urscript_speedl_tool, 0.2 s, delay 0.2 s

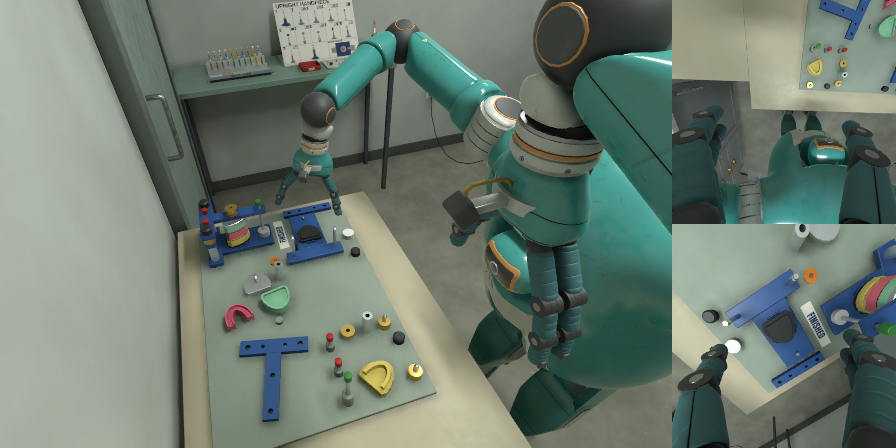R -79 575 730, -14 99 -4, -97 -13 20, 126, tips 0 -73 146, 12 73 147, -12 73 147. L 155 301 248, 0 100 0, -30 0 95, 126, tips 0 75 145, 12 -74 147, -12 -74 147. Base. Camera 707, -2 66 75, 100 2 0

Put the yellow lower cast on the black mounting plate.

speedl(in_tool([0.046, -0.020, -0.048, 0.02, 0.01, -0.21]), a=5) # right
rq_move(34) # right
set_thumb([0.000, 0.051, 0.002]) # right
set_index([0.000, -0.050, 0.003]) # right
set_middle([0.000, -0.054, 0.002]) # right
speedl(in_tool([0.000, 0.000, 0.000, 0.00, 0.00, 0.00]), a=5) # left
rq_move(0) # left
set_thumb([0.000, 0.000, 0.000]) # left
set_index([0.000, 0.000, 0.000]) # left
set_middle([0.000, 0.000, 0.000]) # left
set_base([0.000, 0.000, 0.00])
